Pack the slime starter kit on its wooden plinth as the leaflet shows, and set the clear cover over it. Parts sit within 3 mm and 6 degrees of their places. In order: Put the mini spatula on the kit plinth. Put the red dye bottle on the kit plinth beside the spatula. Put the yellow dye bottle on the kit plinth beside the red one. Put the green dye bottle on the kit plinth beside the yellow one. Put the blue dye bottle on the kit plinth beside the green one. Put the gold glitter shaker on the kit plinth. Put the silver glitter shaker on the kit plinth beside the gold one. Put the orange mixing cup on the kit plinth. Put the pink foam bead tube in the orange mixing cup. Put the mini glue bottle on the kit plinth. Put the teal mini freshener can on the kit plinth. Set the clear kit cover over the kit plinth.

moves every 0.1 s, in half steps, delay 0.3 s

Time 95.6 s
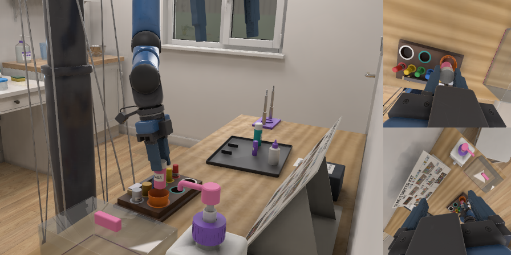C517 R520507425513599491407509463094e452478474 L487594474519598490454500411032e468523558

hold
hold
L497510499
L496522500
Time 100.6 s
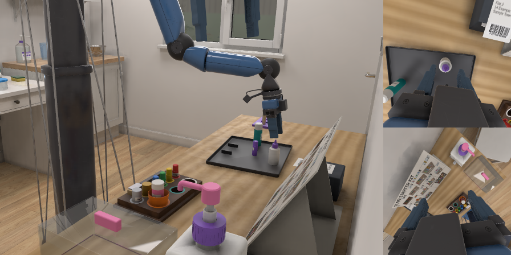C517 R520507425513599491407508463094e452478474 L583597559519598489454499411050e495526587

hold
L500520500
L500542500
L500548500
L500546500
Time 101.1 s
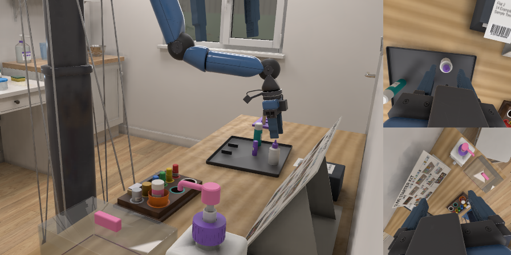C517 R520507425513599491407508463094e452478474 L583598559519598489454500411050e496525587

L498542501
L498534501
L498524501
L500518500
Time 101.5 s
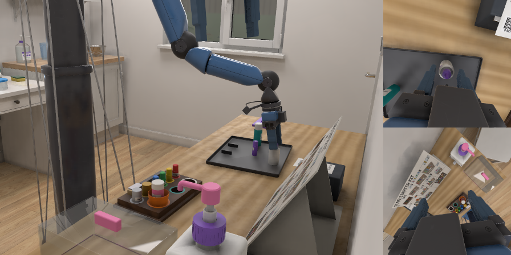C517 R520507425513599491407508463094e452478474 L583609559519598490454500411050e499524586

L500508500
hold
L498500501500500500482
hold
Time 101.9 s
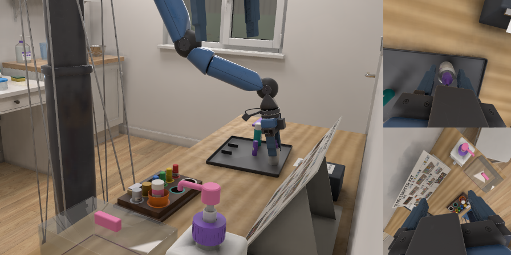C517 R520507425513599491407508463094e452478474 L583614559519598490454500411050e502523585

hold
hold
hold
hold
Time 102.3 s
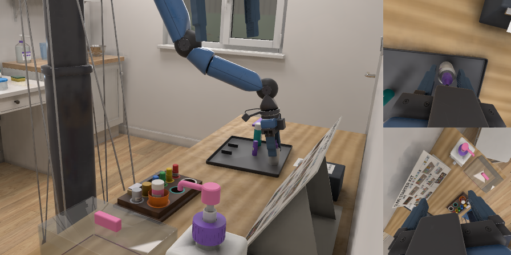C517 R520507425513599491407508463094e452478474 L583614559519598490454500411042e502523585

L500496500500500500494
L494480496
L484464487
L458464470
L434472453
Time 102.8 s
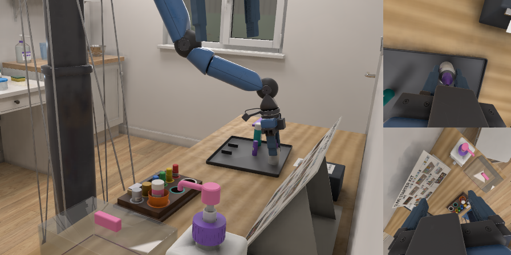C517 R520507425513599491407508463094e452478474 L582612559519598490454500411037e500523585

L419482444
L418492441
L417498439
L415498439
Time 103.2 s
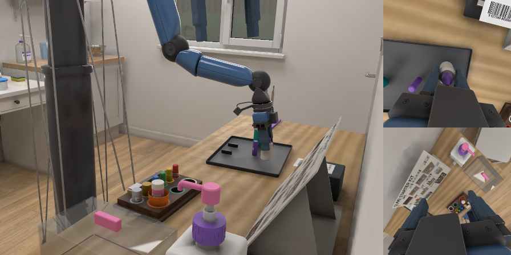C517 R520507425513599491407508463094e452478474 L572606551520598490454500411037e491527586

L416496441
L418496441
L415498439
L415498439
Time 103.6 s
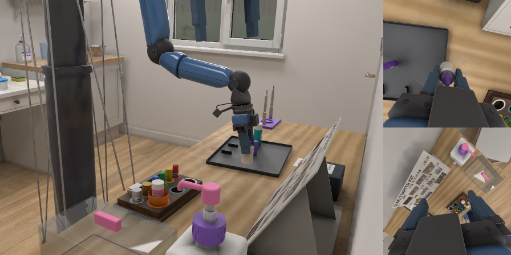C517 R520507425513599491407508463094e452478474 L553606538520598490454500411037e478530587

L417496439
L417498439
L417498439
L418498442
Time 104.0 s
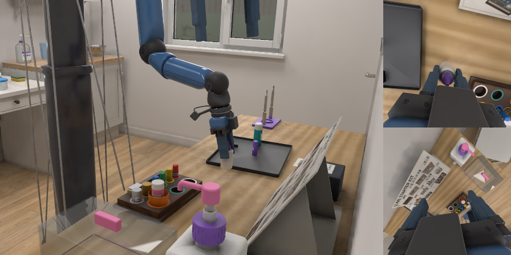C517 R520507425513599491407508463094e452478474 L534605525520597490454500411037e471531589

L427498448
L438502454
L453506465
L467510477
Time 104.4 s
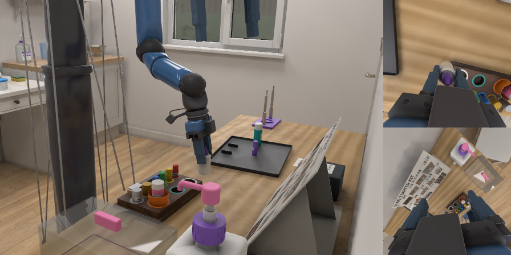C517 R520507425513599491407508463094e452478474 L516605512520597490454500411037e468531588

L483510485
L496508495
hold
hold
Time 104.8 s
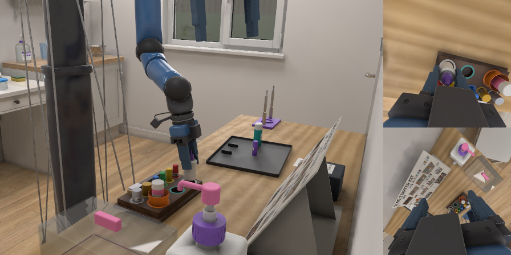C517 R520507425513599491407508463094e452478474 L506606505520598490454500411037e468531585

hold
L498502501
L496506502
L498508501
L500510500
